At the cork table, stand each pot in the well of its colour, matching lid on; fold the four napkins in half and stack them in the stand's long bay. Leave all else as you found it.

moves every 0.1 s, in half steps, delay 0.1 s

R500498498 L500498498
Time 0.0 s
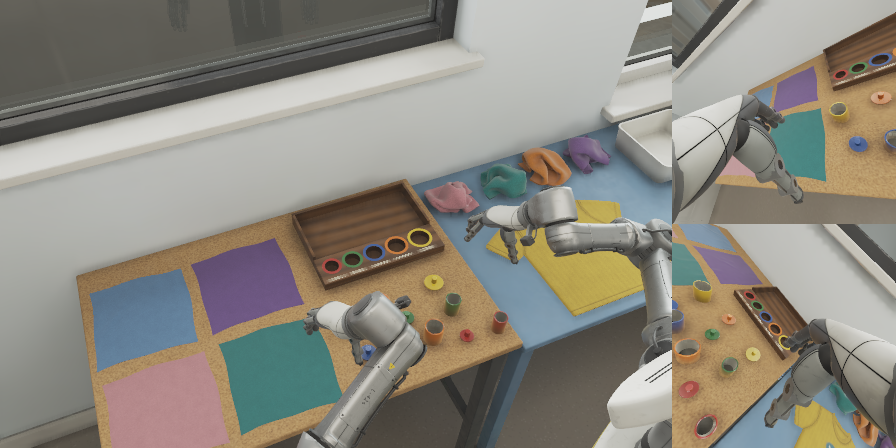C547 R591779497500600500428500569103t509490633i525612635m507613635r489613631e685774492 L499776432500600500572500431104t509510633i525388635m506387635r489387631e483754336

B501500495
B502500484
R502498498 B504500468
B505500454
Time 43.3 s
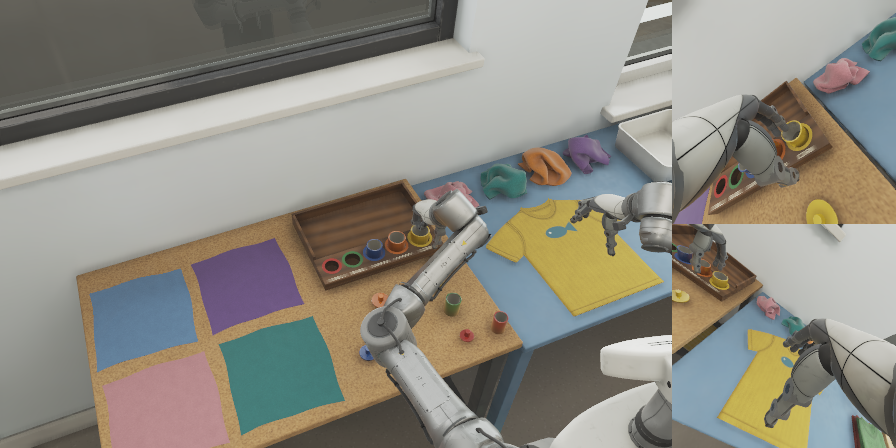C547 R655779507500600500463500593103t509490633i525612635m507613635r489613631e738774463 L560804530499600501537502407063t512489634i526410636m507410635r489456571e525777433

L522502415
L524502415
L524504413
L524504413
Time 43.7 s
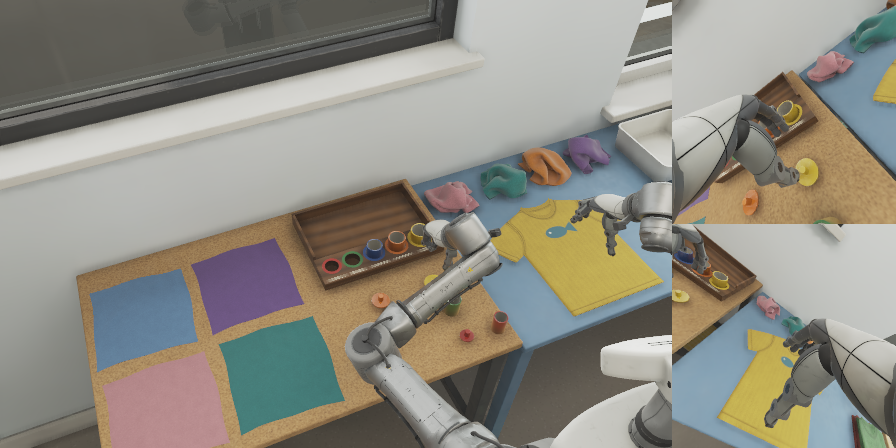C547 R655779507500600500463500593103t509490633i525612635m507613635r489613631e738774463 L566805510499600501537501407063t512489634i526410636m507410635r489456571e516784425

L522502415e482520480
L520506421e480508482
L518514430e474494483
L513524448e480500484
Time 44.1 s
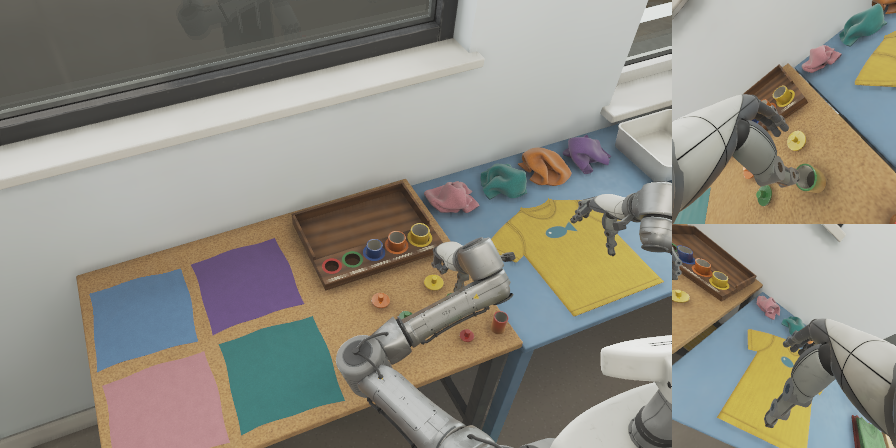C547 R655779507500600500463500593103t509490633i525612635m507613635r489613631e738774463 L570806495500600501537501407063t512489634i526410636m507410635r489456571e512787422

L507532466e490514486
L504530480
L502522486
hold
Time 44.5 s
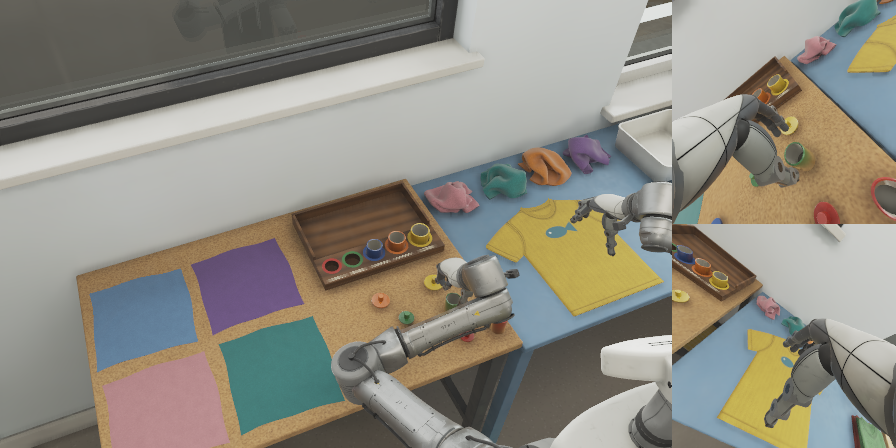C547 R655779507500600500463500593103t509490633i525612635m507613635r489613631e738774463 L572812488500600500537500407063t512489634i526410636m507410635r489456571e509789419

hold
hold
L500504498t501497500i500503500m500503500
L500510498i500501500m500502500
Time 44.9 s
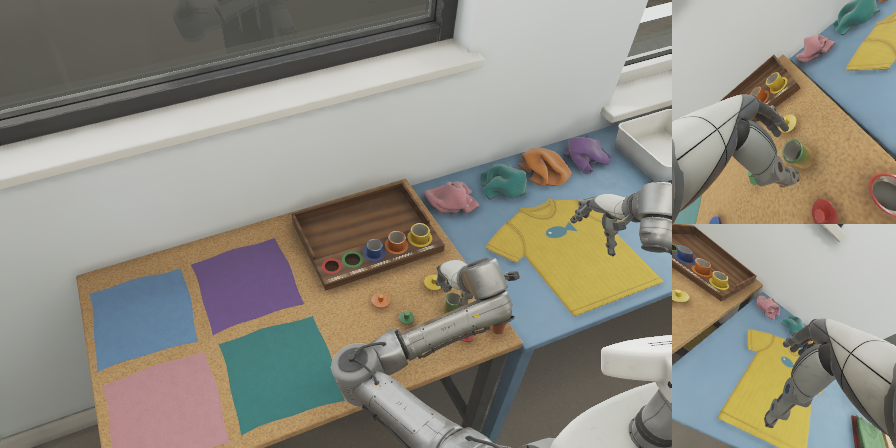C547 R655779507500600500463500593103t509490633i525612635m507613635r489613631e738774463 L572813488500600500537500407063t512489634i526410636m507410635r489456571e509789418

L500516498t500491499i500504499m500504499r500500498
L500520498500502498500t500499500i500502500m500502500r500500501
L500524496t500495500i500503500m500503500r500500501
L500524498t500503500i500500501m500500501
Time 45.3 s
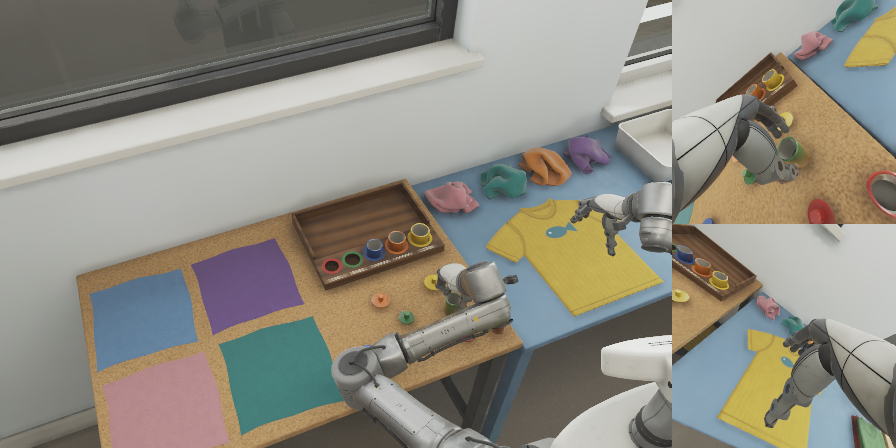C547 R655779507500600500463500593103t509490633i525612635m507613635r489613631e738774463 L572817488500600500537499407053t513483634i525413635m507414635r489457571e509792417

L500518498m500499500
L500510498i500499500
L498504498t500501500
hold
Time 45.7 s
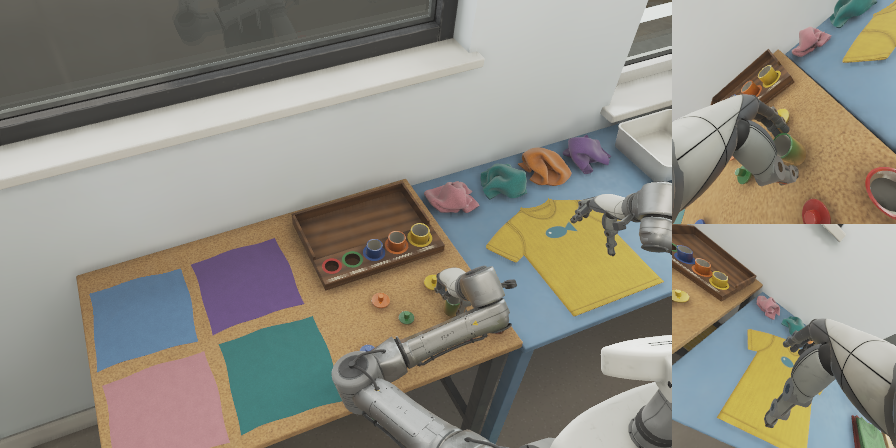C547 R655779507500600500463500593103t509490633i525612635m507613635r489613631e738774463 L572821488500600500536500407056t513485634i526413636m507413635r489456572e510794416

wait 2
Lt501496500i500503500m500503500
Lt501493500i500507500m500507500
Lt502490500i500510500m500510500
Lt502490500i500511500m500511500
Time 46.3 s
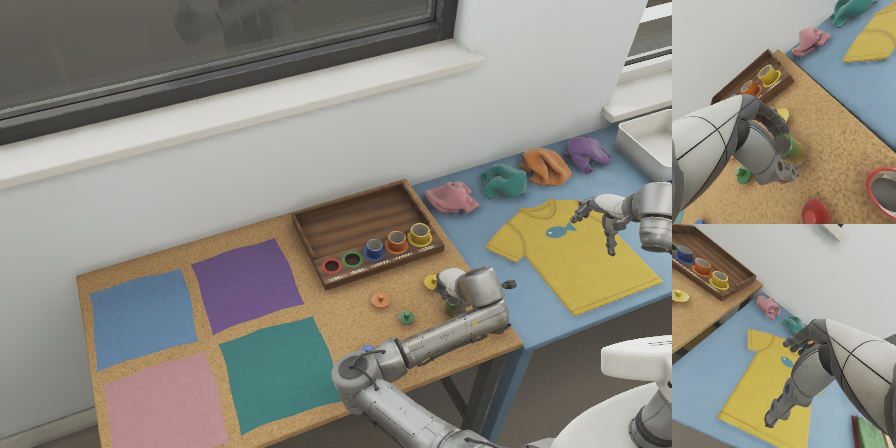C547 R655779507500600500463500593103t509490633i525612635m507613635r489613631e738774463 L572821488500600500537500407049t513482634i526416636m507416635r489456572e510794416

Lt501491500i500506500m500505500
Lt500503500i500506500
Lt500497499i500504499m500503499r500500499
Lt501489497i499506498m500506498r500500497
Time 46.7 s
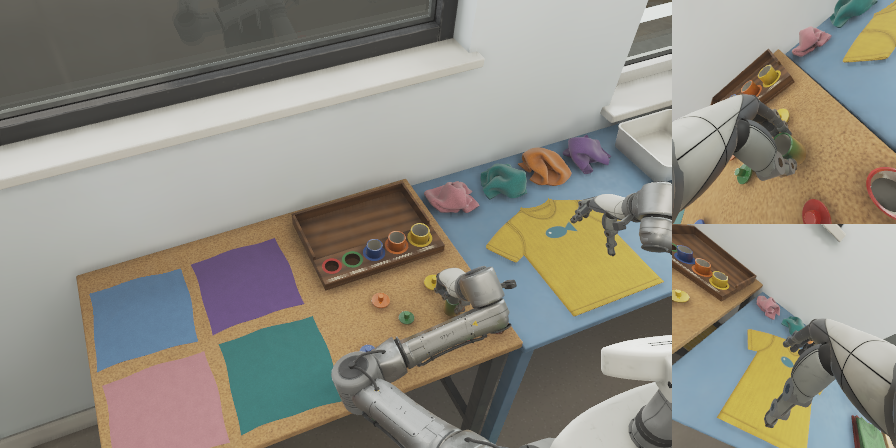C547 R655779507500600500463500593103t509490633i525612635m507613635r489613631e738774463 L572821488500600500537500407035t514476634i526425636m507424636r489456572e509794416

Lt501484497i499505498m500506498
Lt501488498i499504499m500504499r500500497
Lt501488498i499506499m500505499r500500497
Lt501488498i499507499r500500497
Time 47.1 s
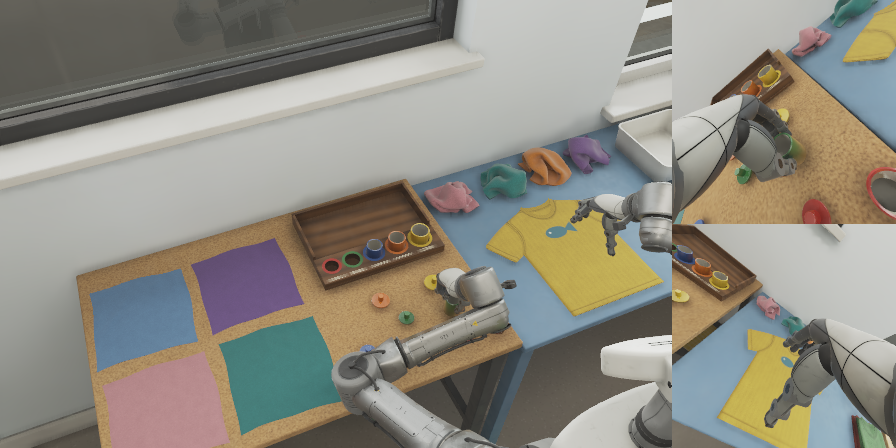C547 R655779507500600500463500593103t509490633i525612635m507613635r489613631e738774463 L572821488500600500537500407033t514475634i526426635m507425635r489456568e510794416

Lt501488498m500506498r500500497
Lt501488498m500507498r500499497
Lt501487497r500499497
L498494498t501486497i499507498r500499497
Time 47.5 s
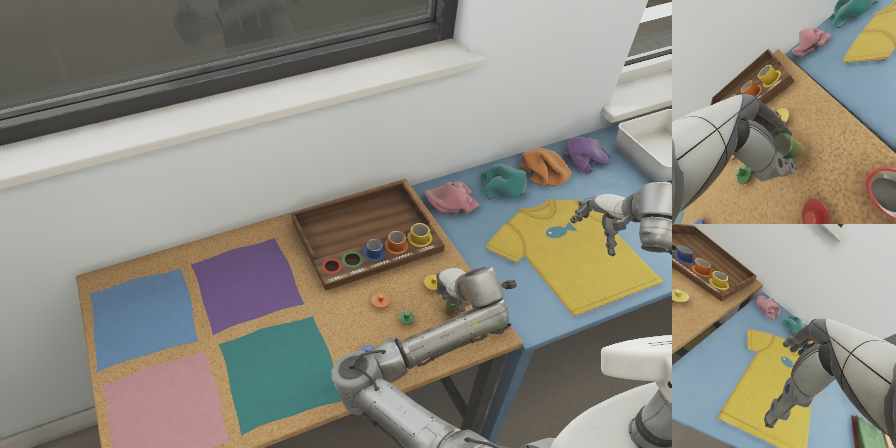C547 R655779507500600500463500593103t509490633i525612635m507613635r489613631e738774463 L572821488500600500537500407033t514475634i526426636m507425635r489456564e510794416

L498486498t501486497
L496472500t501486497r500499498
L492458500t501485497
L490446502t501485496i499508498r500498499e492462512
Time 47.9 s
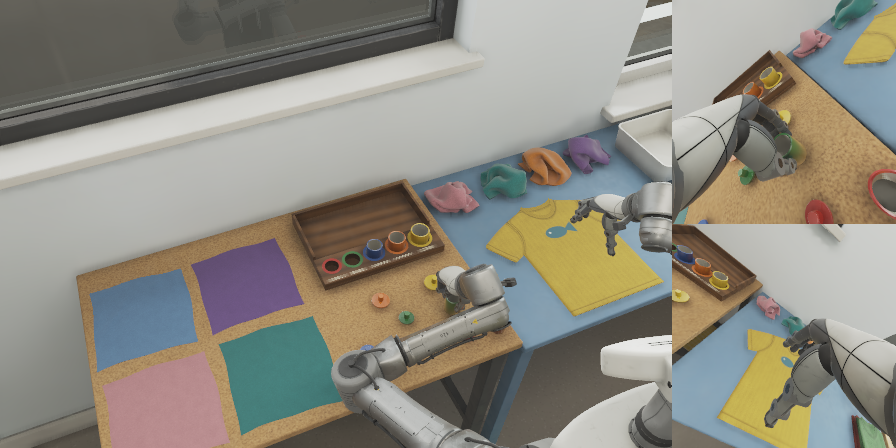C547 R655779507500600500463500593103t509490633i525612635m507613635r489613631e738774463 L572818488500600500537500407033t514475634i526426635m507426635r489455561e509793417

L488432504t501485496m499507497e486436516
L478432511t501484496e478424511
L462444519500498502500t501484496m500508497
L445466529t501484496
